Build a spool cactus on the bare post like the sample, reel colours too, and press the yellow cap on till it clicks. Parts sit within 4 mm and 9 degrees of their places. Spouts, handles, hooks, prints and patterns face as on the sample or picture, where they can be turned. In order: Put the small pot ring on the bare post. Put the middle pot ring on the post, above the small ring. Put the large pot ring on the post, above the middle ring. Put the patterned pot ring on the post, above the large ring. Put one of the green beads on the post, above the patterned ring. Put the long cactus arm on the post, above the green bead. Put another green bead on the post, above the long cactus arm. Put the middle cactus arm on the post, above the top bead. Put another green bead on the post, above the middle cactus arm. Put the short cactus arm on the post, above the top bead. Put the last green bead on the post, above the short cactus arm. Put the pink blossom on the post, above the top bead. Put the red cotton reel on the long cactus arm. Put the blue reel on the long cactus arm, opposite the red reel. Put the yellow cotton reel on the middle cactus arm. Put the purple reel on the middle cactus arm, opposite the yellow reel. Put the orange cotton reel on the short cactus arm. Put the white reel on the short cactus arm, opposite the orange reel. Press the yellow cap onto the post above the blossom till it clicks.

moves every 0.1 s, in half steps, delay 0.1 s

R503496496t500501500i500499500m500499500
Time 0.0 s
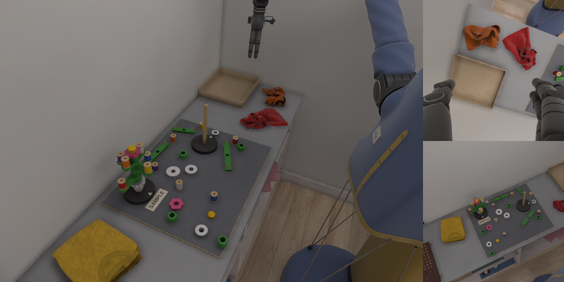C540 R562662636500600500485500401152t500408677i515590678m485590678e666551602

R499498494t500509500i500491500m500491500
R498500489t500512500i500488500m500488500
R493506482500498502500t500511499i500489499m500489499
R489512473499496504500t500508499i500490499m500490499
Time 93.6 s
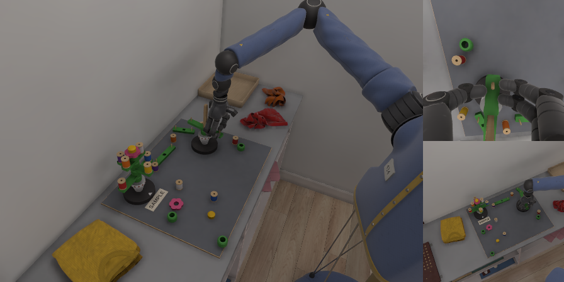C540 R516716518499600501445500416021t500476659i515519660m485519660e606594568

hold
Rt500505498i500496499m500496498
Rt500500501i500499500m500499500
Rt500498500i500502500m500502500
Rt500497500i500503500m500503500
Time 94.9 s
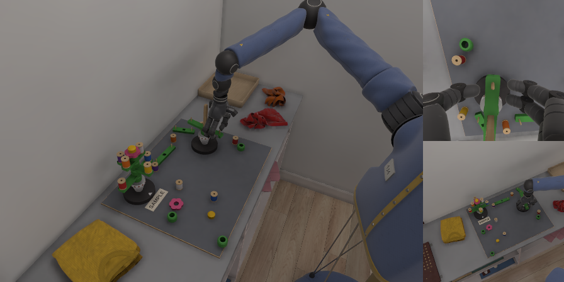C540 R516716518498600501445500416048t500464660i515534661m485534661e606594568

R517472495
R534464494
R548466493504498509500
R558478496509496520500
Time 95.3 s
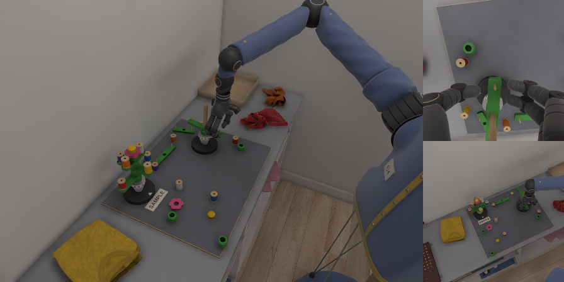C540 R520712517498600501445500416048t500465658i515535661m485535661e610593569

R561494501509496526500e590526543
R558508505511496530500e596538544
R551518507510496532500e596562544
R547528511510496532500e598588544
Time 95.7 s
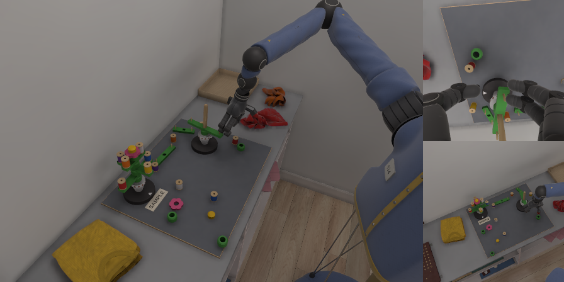C540 R531710518479598508448496415048t500465658i515535661m485535661e629597578

R543534512510496532500e604604544
R536538513510494534500e606608534
R530542514510494534500e615606527
R526548513508496534500e623600519
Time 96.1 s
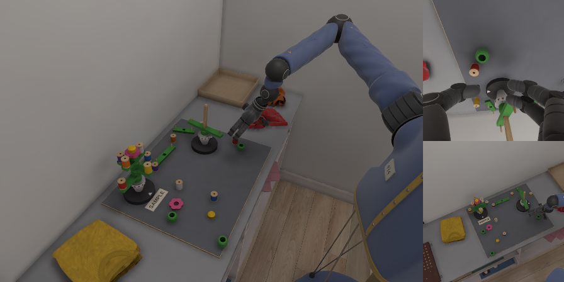C540 R539717521456589513453490412048t500465658i515535661m485535661e649616586

R520548512506496532500
R515546509505496527500
R511538508505498519500
R506526503
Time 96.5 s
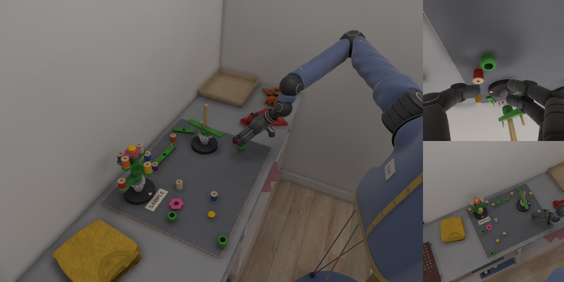C540 R544729525436575517458485410048t500465658i515535660m485535661e673635589

R500514498
R500506498500498502500
hold
hold
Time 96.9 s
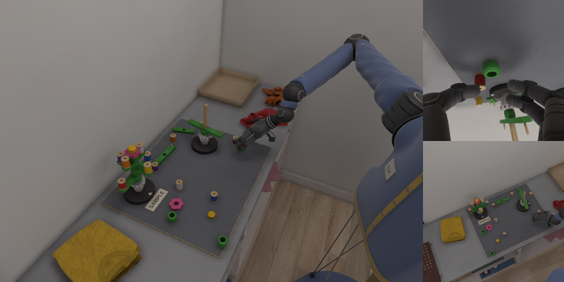C540 R544732525434574517459484410048t500465658i515535660m485535661e676636589

hold
hold
hold
hold
R501504496
